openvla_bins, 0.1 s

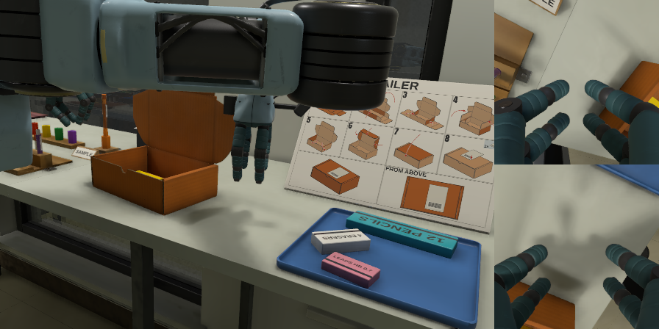R 7 6 715, -6 96 28, -14 27 -95, 53, tips 19 -34 131, 19 35 131, -19 35 131, -19 -35 131. L -405 -111 966, 13 93 34, 99 -11 -7, 13, tips 19 15 131, 19 -14 131, -19 -15 131, -19 14 131. Base. Camera 1174, 5 -96 -27

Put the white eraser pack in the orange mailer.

146 136 123 129 117 125 122 128 128 128 128 128 128 128 128 128 128 128 128 128 128 128 128 128 128 32 128 128 128 128 128 128 128 128 128 128 128 128 128 128 128
